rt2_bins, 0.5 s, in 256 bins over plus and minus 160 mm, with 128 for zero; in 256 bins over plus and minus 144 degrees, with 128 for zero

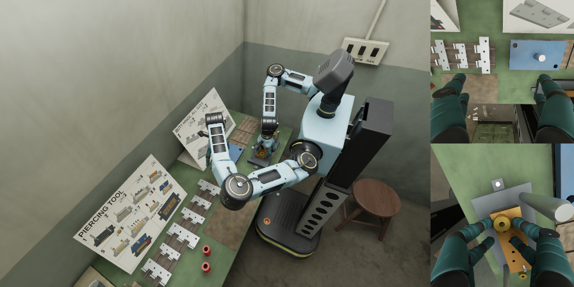R 268 4 69, 0 0 -100, 96 -27 0, 30, tips 18 -23 131, 19 23 131, -19 22 131, -19 -22 131. L 424 237 221, 0 0 -100, 0 -100 0, 112, tips 19 66 131, 19 -66 131, -19 -66 131, -19 66 131. Base. Camera 84 742 1002, 37 -54 -75, -87 -49 -8

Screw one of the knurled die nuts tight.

0 129 128 128 128 128 131 185 129 127 128 128 128 128 128 129 128 128 128 128 128 128 128 128 128 128 0 128 128 128 128 128 128 128 128 128 128 128 128 128 128 128
